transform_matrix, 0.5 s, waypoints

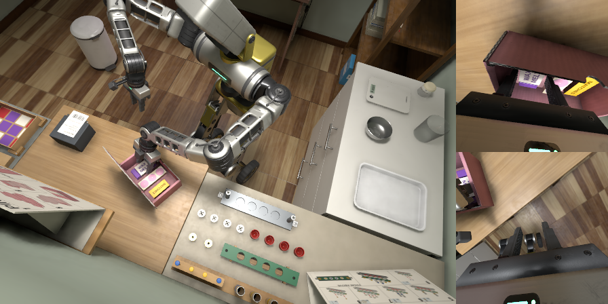R 369 -213 141, 22 0 -97, -1 -100 0, 40. L 512 -36 32, 41 -1 -91, 3 100 0, 55. Base. Camera 598 449 1057, -34 -25 -91, -69 72 6
right matrix: 0.975 -0.009 0.224 0.369 -0.009 -1.000 -0.002 -0.213 0.224 0.000 -0.975 0.141; gripper: 0.040
left matrix: -0.913 0.027 0.408 0.512 0.024 1.000 -0.011 -0.036 -0.408 0.000 -0.913 0.032; gripper: 0.055
base: 0.000 0.000 0.000

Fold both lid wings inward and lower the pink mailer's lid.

right matrix: 0.970 -0.123 0.210 0.383 -0.123 -0.992 -0.010 -0.206 0.209 -0.017 -0.978 0.150
left matrix: -0.906 0.177 0.384 0.506 0.171 0.984 -0.051 -0.010 -0.387 0.019 -0.922 0.135
